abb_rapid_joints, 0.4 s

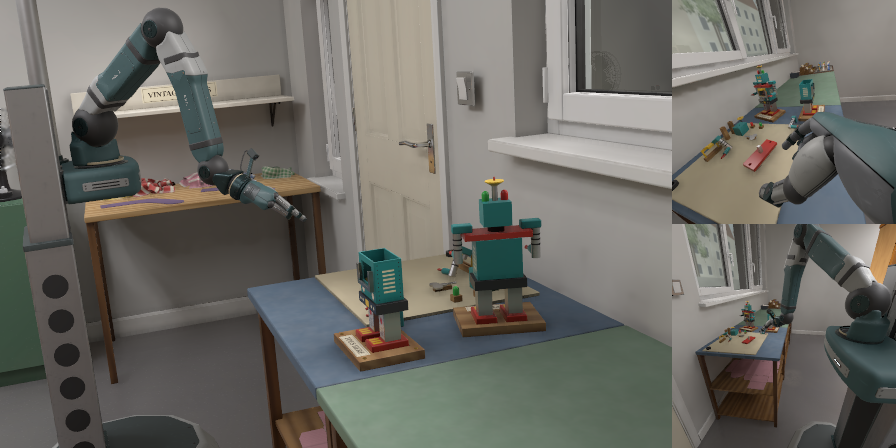R joints 48 43 127 -50 65, 466 -390 182, 79 -5 -61, -7 -100 0, 39, tips 15 10 124, 15 84 125, 6 44 74. Torso joints 696. Base. Camera -60 -2121 557, 33 92 -22, 93 -35 -8
MoveAbsJ [47.6,43.2,126.6,-50.5,64.8], vmax, fine, tool0;
g_MoveTo 39.3;
Set_thumb [15.0,9.5,124.2];
Set_index [15.0,83.7,125.3];
Set_middle [5.9,43.8,74.0];
Set_torso [695.6];
Set_base [0.0,0.0,0.0];

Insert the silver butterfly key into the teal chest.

MoveAbsJ [47.8,43.0,127.0,-50.7,64.8], vmax, fine, tool0;
Set_thumb [14.5,10.2,124.5];
Set_index [14.9,83.9,125.2];
Set_middle [6.0,43.8,74.1];
Set_base [33.4,0.0,0.0];
